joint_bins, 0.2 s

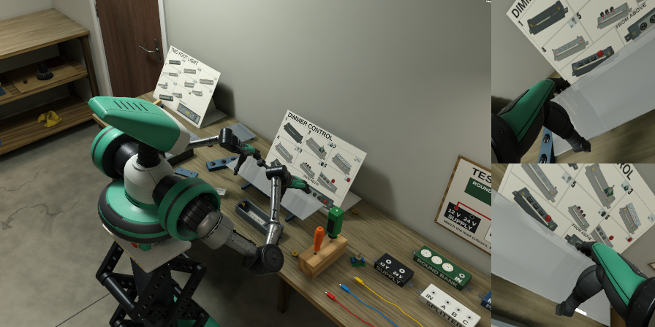R joints 35 38 -31 113 28 -86 39, 525 -191 960, 1 0 -100, 100 -3 1, 96, tips 15 -21 118, 21 116 119, 4 115 121, -12 116 116, -27 104 102. L joints 50 26 -50 105 23 -89 51, 529 59 962, 1 -1 -100, -100 2 -1, 96, tips 14 21 118, 21 -115 119, 4 -114 121, -12 -114 118, -27 -103 103. Torso joints 302. Base. Camera -575 -1061 2232, 55 56 -62, 72 -69 2

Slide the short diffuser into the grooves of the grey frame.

143 113 118 124 123 115 131 255 128 128 128 128 128 128 128 128 128 128 128 128 128 128 128 128 140 138 136 136 126 122 255 128 128 128 128 128 128 128 128 128 128 128 128 128 128 128 128 128 128 128
